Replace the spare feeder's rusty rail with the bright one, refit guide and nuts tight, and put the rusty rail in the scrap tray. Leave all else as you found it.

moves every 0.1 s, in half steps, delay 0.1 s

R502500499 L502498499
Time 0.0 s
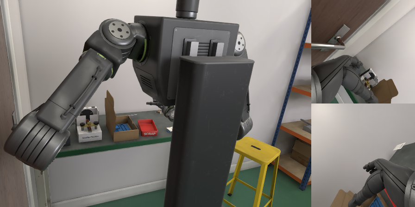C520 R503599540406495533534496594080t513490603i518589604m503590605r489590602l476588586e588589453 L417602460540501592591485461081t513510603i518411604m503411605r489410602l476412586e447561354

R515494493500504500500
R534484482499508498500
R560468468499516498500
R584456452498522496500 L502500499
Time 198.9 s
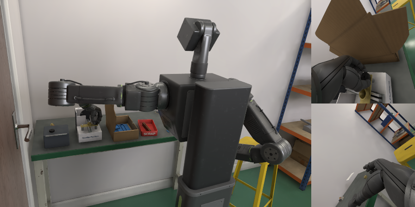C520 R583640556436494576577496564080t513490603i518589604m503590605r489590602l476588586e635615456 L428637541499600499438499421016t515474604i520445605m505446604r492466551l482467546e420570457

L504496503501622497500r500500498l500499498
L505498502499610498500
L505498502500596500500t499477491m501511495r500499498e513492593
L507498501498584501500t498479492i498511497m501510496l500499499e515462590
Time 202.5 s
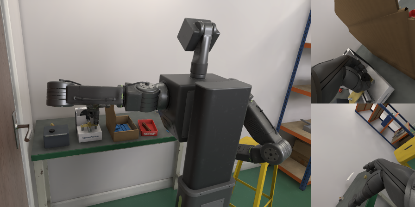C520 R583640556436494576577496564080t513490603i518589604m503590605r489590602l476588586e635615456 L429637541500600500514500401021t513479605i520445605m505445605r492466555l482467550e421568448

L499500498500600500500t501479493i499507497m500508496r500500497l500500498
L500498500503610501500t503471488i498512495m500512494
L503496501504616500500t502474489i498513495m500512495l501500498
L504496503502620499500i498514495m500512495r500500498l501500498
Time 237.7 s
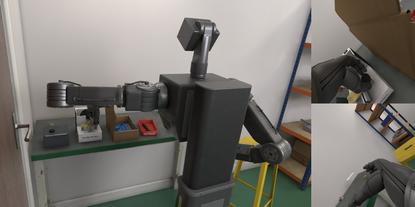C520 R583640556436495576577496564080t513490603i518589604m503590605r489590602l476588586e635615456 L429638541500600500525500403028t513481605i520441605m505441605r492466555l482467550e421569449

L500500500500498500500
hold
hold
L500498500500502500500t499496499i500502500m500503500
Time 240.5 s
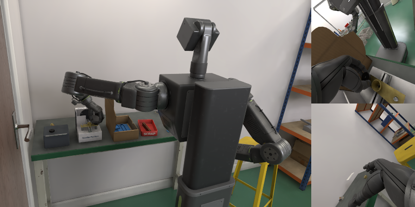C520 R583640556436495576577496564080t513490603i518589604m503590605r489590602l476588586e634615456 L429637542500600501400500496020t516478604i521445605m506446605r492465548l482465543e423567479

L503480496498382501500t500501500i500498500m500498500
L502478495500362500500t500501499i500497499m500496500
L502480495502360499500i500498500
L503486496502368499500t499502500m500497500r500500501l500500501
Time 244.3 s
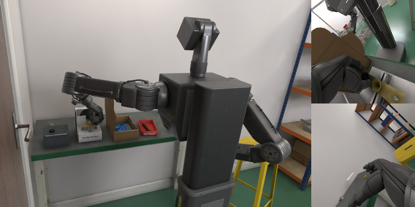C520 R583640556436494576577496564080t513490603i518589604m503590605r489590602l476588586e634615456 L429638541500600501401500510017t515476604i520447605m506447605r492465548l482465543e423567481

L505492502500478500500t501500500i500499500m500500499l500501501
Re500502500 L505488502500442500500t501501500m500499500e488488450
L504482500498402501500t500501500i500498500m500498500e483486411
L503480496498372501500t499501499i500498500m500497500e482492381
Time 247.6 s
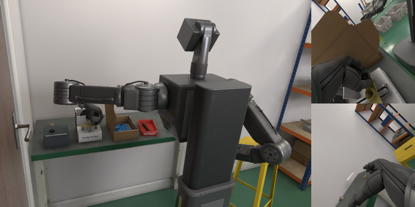C520 R583640556436494576577496564080t513490603i518589604m503590605r489590602l476588586e634615456 L429638541500600501405500468016t515475604i520448605m505446605r492466549l482467545e421572470

Re500500500 L506498504500578500500t494488497l500499499e517470585
L504496503498550501500t494487496l500499499
Li499505499m500506498r500499499
hold
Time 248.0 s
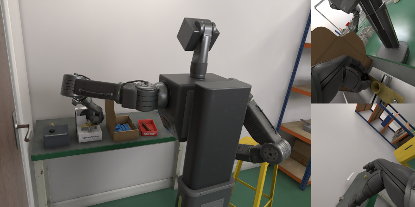C520 R583640556436494576577496564080t513490603i518589604m503590605r489590602l476588586e634615456 L429638541501600501400501509017t514477604i521448605m505447605r492465548l482465543e423568480

hold
L504496503500490500500t495488497i499504499m500506498
Re500500500 L504494503500472500500t498495499i499502499m500503499e495490480
L504488503500432500500t501500500i500499500m499500500
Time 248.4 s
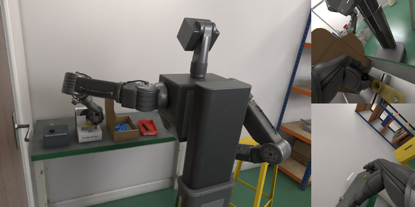C520 R583640556436494576577496564080t513490603i518589604m503590605r489590602l476588586e634615456 L429638541501600500400500507017t514477605i521448605m506446606r492465547l482465543e423567479

L504482503498394501500t500501500m500499500
L503478501498368501500t500502500i500499500m500498500
L503476496500360500500t500502500i500499500m500497500
L505482496502364499500t500503500i500496500m500496500
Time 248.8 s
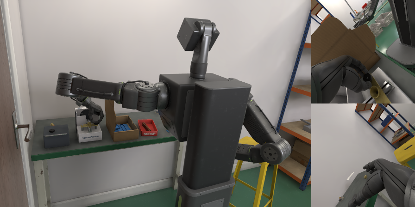C520 R583640556436495576577496564080t513490603i518589604m503590605r489590602l476588586e634615456 L429635541499600499419499441022t514479605i521446605m506444606r492465547l482465543e420565462

L505490497503370501500t500502500i500495500m500496500r500500502l500500501e502502409
L504498500502378499500t499501500i499496500r500501503l500502504e504508432
Re500500500 L505502502502386499500r500502504e505518454
L505506502504392498500r500501505l500501502
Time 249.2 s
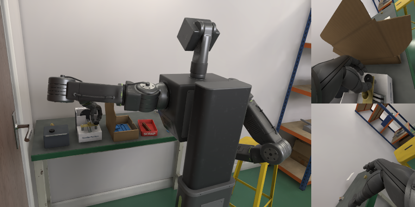C520 R583640556436494576577496564080t513490603i518589604m503590605r489590602l476588586e634615456 L429635541500600498481498402028t513481605i520441606m506440606r492466550l482467546e421566449

Re501500502 L503514501504412500500l500500501e500524491
L501518502505436502500r500500503l501500501
L501516502503464501500
L501508502r500500502l500500501
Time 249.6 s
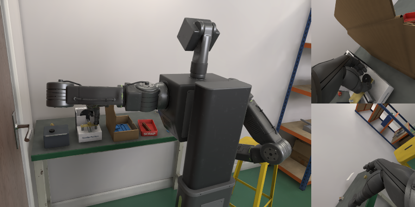C520 R583640556436494576577496564080t513490603i518589604m503590605r489590602l476588586e635615456 L429637541500600500523500403028t513481605i520441606m506440606r492466554l482467548e421569448

Ll500500501
Ll500500501
Ll500500502
Lt500496500i500504500m500504500
L500498500t500494500i500506500m500506500
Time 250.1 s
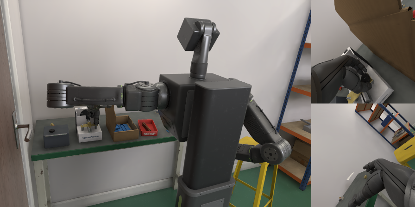C520 R583640556436494576577496564080t513490603i518589604m503590605r489590602l476588586e635615456 L429638541500600500525500403027t513481605i520441606m506441606r492466556l482467550e421570449

L497498499500504500500t500494500m500506500
L497498499500510500500t500495499i500502500m500502499
L499500498500518500500t501485495i499505498m499506497r500500498l501500499
L502500499498546501500t502476491i498510496m499510495l501500498
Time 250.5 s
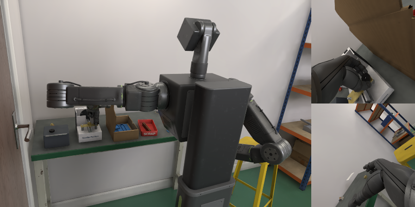C520 R583640556436494576577496564080t513490603i518589604m503590605r489590602l476588586e635615456 L429638541500600500521500402019t514477605i520445606m505445605r492466555l482467550e421570448

L502500499498576501500t501479492m499508496r500500497
L500500500500598500500t501478492i498512496m500509496l501500498
L501498502502608499500t501475490i498514495m500511495r500500498l500500498
L502498504502612499500r500500498
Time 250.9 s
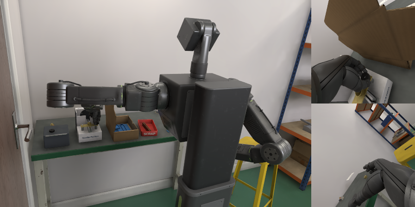C520 R583640556436494576577496564080t513490603i518589604m503590605r489590602l476588586e635615456 L429638541500600499464499407016t515474604i520445605m504446604r492466552l483467547e421569450

L502498504502616499500t499476490r500500498l500500498
L504496503504592498500t499477490i499513495m500509496r500500498
L504496503t498479492i499512496r500500498l500499498
L504496503502520499500t498480492i498511496m501508497r500500498
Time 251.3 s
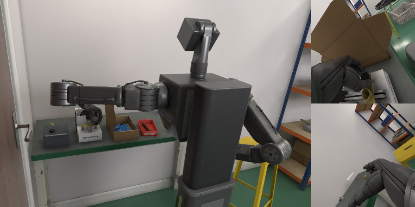C520 R583640556436495576577496564080t513490603i518589604m503590605r489590602l476588586e635615456 L429638541500600501425501433016t515475604i521446605m504447604r492466550l482467545e420571458

Lm501507497r500500498l500499498
Lt497481493i498510497r499499498
L504498503498502501500t497482493i499510497m500506497l500499499
L503498501498520501500m500506498l500499499e499496522
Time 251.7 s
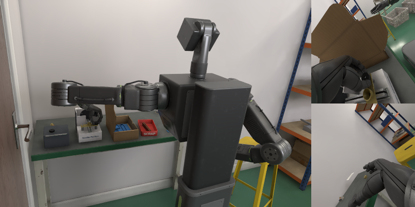C520 R583640556436494576577496564080t513490603i518589604m503590605r489590602l476588586e635615456 L429638541500600501424501436017t514476604i521446605m505446604r491466548l482465543e420571459

L503498501498546501500i498509497r500499499
L504498503500568500500t498481493i498510497
L504498503500578500500t499480493m500508497r500499499
L504496503500562500500r500499500
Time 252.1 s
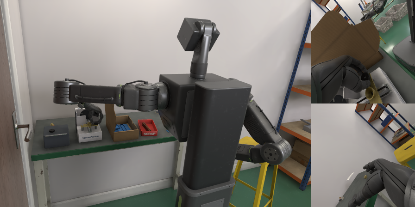C520 R583640556436494576577496564080t513490603i518589604m503590605r489590602l476588586e635615456 L429638541501600501405501468017t513475604i521446605m505446605r492465547l482465543e421572466

L504496503498538501500
L504498503498514501500r500499500
Lt499481493m500507497
hold
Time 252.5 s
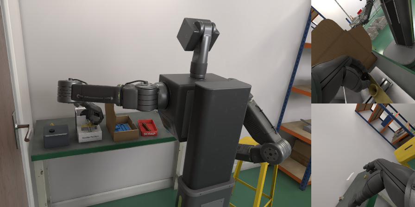C520 R583640556436494576577496564080t513490603i518589604m503590605r489590602l476588586e635615456 L429638541501600500402501478017t513475604i521446605m506446605r492464547l482465543e421573471

Lt499483494i498509497m500506497
L504496503500492500500t499492498i499504499m500503499
L504494500501480502500t500501500i500499500m499500500
L504488500499446503500m500499500e493486452
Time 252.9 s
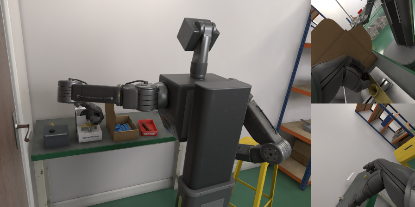C520 R583640556436494576577496564080t513490603i518589604m503590605r489590602l476588586e635615456 L429638541501600501403501474019t513477604i521445605m506446605r492464547l482465543e421573469

L503484501499410503500t500501500i500498500m500498500e492480426
L502480499498380501500t500501500i500498500m500497500
L503478496500368500500t500502500i500497500m500496500
L505484496502370499500
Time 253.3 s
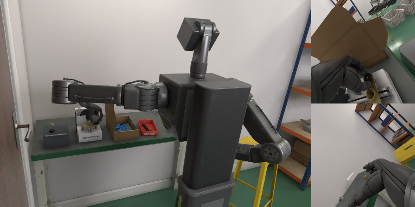C520 R583640556436494576577496564080t513490603i518589604m503590605r489590602l476588586e635615456 L428635541499600498443498418024t513479604i521442605m505442605r492464547l482465543e420569456

L505494497502378499500r500500502l500501501
L506506499504392498500i499499500r500500503l500502505
L505516502504416498500t500501500r500501503l500501503
L504518503504444500500r500502506l500501502
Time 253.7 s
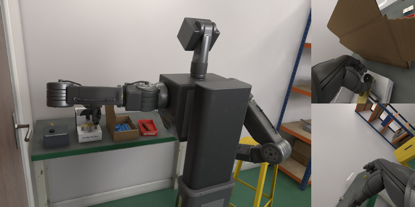C520 R583640556436494576577496564080t513490603i518589604m503590605r489590602l476588586e635615456 L429636541500600500500500400027t513480604i520441605m506441605r492464550l482467546e421569448

L501514502503472501500l501501502
Ll501501503
Lr500500502
hold
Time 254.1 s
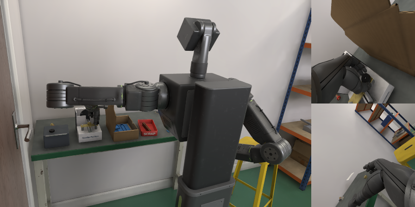C520 R583640556436494576577496564080t513490603i518589604m503590605r489590602l476588586e635615456 L429638541500600500508500400027t513481604i520441605m506441605r492466555l482468549e421569448

Ll500500501
Lt500496500i500504500m500503500l500500501
L502498499500502500500t500495500m500504500
L500498500500504500500i500504500
L500498500500510500500t499500500
L500500500500526500500t500491498i500503499m500503499
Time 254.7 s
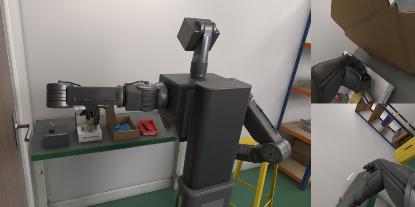C520 R583640556436494576577496564080t513490603i518589604m503590605r489590602l476588586e635615456 L429638541500600500506500400021t513478605i520445605m506444605r492466555l482468550e421569448

L502500499498556501500t502480493i499508497m499508497r500500497l500499498
L501500497498586501500t503471488i498513496m499512495l501500498
L500498500500606500500t502474489i498512496e494500540
L502498504502606499500t501474489i498514495m500513494r500500498l501500498
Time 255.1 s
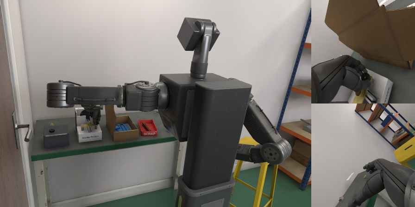C520 R583640556436494576577496564080t513490603i518589604m503590605r489590602l476588586e635615456 L429638540499600499473499404016t515474604i520446605m505445604r492466553l482467548e421569450

L504496505504576498500t499476490r500500498
L504496503504540498500m500512495r500500498l500500498
Li498513496m500510496r500500498l500500498
Lt497476490i499511496r500500498
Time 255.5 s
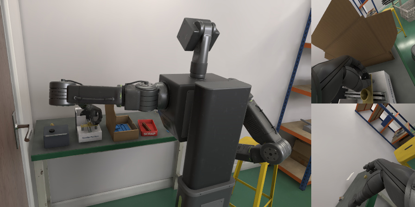C520 R583640556436495576577496564080t513490603i518589604m503590605r489590602l476588586e635615456 L429638541500600501436501423016t516475604i520447605m505447604r492466550l483467546e420570455

Lt496478491m500509496r500500498l500499498
L504498503498506501500t496480493i499510497m499508497r500499498
L504498503498530501500t496481493i498509497
L503498501498556501500t496482493i498508497m499507497l500499499
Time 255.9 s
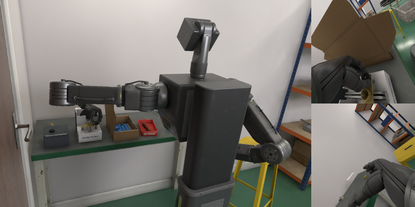C520 R583640556436494576577496564080t513490603i518589604m503590605r489590602l476588586e635615456 L429638541500600501434500425016t515475604i520447605m505446604r492466548l482466544e420570456

L503498501500574500500t496482494i499508498r499499499e501506559
L504498503500576500500t495483494
L504498503500554500500t496481493i499509497m500508497
Lt495480493r500499499
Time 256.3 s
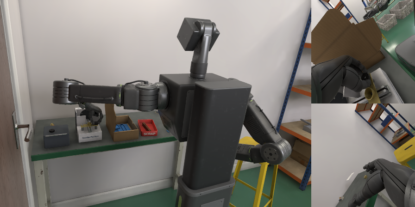C520 R583640556436494576577496564080t513490603i518589604m503590605r489590602l476588586e635615456 L429638541500600501410500456016t515475604i520447605m504447604r491465547l482465543e421571466

Lt495481493m501507497
hold
hold
L503498501500528500500t495480492l500499500
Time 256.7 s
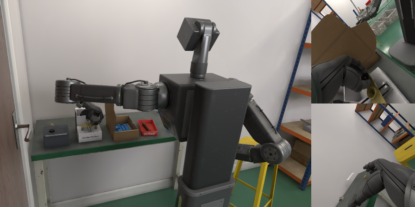C520 R583640556436494576577496564080t513490603i518589604m503590605r489590602l476588586e635615456 L429638541500600501407500462016t515476604i520447605m506447604r492464547l482465543e421571466

L503498501500554500500
L504498503498576501500e512496574
L505498502498578501500e516468585
L504498503498556501500t494479492i499510497m499508497e514462568
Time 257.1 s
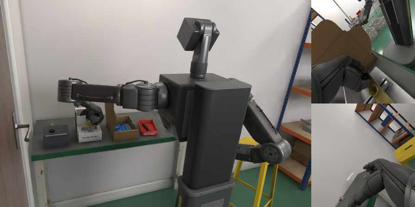C520 R583640556436495576577496564080t513490603i518589604m503590605r489590602l476588586e635615456 L429638541501600501400501492016t515475604i520447605m506447604r492464547l482465543e422571476

L503496501500530500500t493477491m499508497
Lt493476490i498511496m499509496
Lt492477491i498511496
Lt492478491
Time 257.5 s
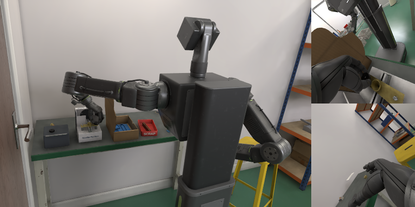C520 R583640556436494576577496564080t513490603i518589604m503590605r489590602l476588586e635615456 L429638541501600501400501510016t516475604i520446605m504447604r492464547l482464543e423567480

L505498502499500503500t495484495i499508498m500506498
L505496502499490503500t497495498i500503499m500502499
L505494502498474501500t500501500i500499500m500499500
Re500502500 L503488501500438500500i500499500m500498500e487488449
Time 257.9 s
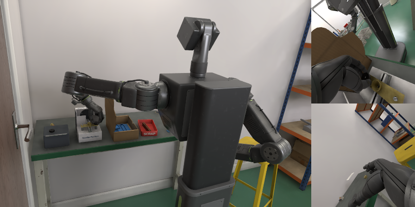C520 R583640556436495576577496564080t513490603i518589604m503590605r489590602l476588586e635615456 L429638541500600500400500501019t517477604i520445605m504446605r492464547l482464543e423567479

L504482500500404500500t499501500i500498500m500498500e483488411
L504478498500382500500t499501500i500498500m500497500e483494387
L503476496500374500500t499502500i500497500e490494383
L503482496500372500500i500498500m500498500e496496392
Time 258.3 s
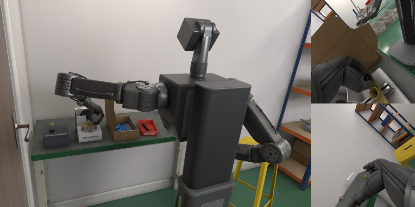C520 R583640556436495576577496564080t513490603i518589604m503590605r489590602l476588586e635615456 L429635541499600499416499446023t516478604i520443605m504443604r492464547l482464543e420566463

L501492497500372500500t498502500m501498500r500501504l500502502e501502407
L504502498502376499500i500499500r500501503l500501502e504508423
Re498502501 L504506500503384501500t498501500m501498501r500502506l500501504e505516445
L505512502504402500500t498501500r500500503l500501502
